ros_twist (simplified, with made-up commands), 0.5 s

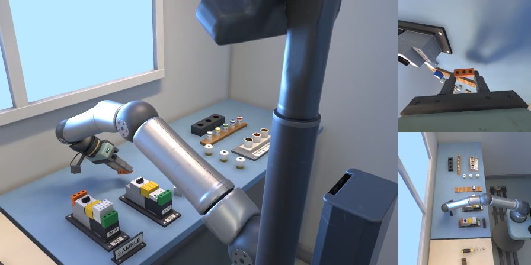R 636 -139 55, -36 -60 -71, 90 -1 -45, 43. Base. Camera -223 510 698, 57 -70 -43, -76 -64 2

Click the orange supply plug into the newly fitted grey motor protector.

twist: {linear: {x: -0.033, y: 0.016, z: 0.028}, angular: {x: 0.48, y: 0.38, z: 0.35}}
gripper: {position: 0.033}
cmd_vel: {linear: {x: 0.000, y: 0.000}, angular: {z: 0.000}}
